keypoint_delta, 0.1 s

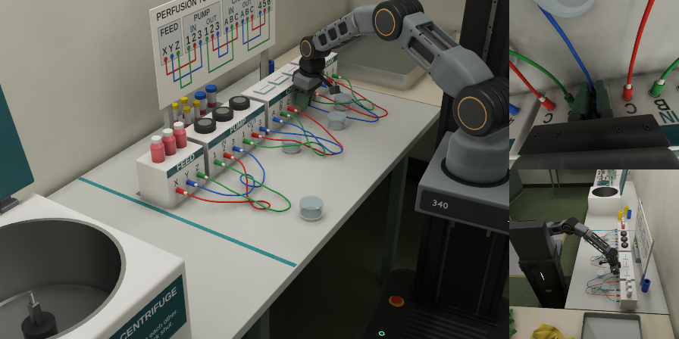R 137 850 1771, -15 98 10, -56 0 -83, 11. Base. Camera 903, -1 53 85, 100 2 0

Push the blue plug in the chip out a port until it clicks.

R497500501492500493505500511 B500500500
